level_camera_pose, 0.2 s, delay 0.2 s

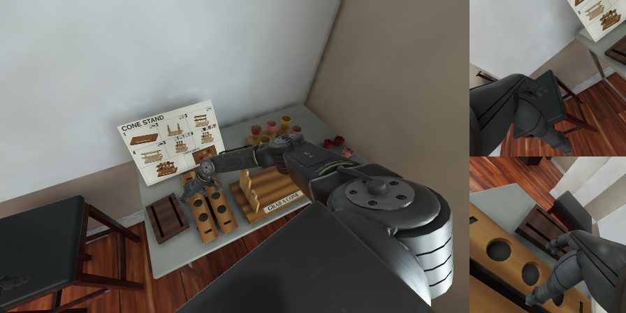R -165 717 337, 0 100 0, -91 0 -42, 77, tips 12 -5 104, 20 84 105, 5 84 105, -8 34 56, -18 33 50. L -470 513 -6, 0 100 0, 57 0 -82, 81, tips 13 10 103, 18 -89 104, 3 -89 105, -11 -90 102, -24 -88 86. Base. Head -34 52. Camera 775, 0 78 62, 100 0 0
R459679334500600500409500458077t500500500i500500500m500500500r500500500l500500500 L382628249500600500557500418081t500500500i500500500m500500500r500500500l500500500 B500500500 E500500

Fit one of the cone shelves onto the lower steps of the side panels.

R459686335500600500409500458076t500501500m500499500 E501500
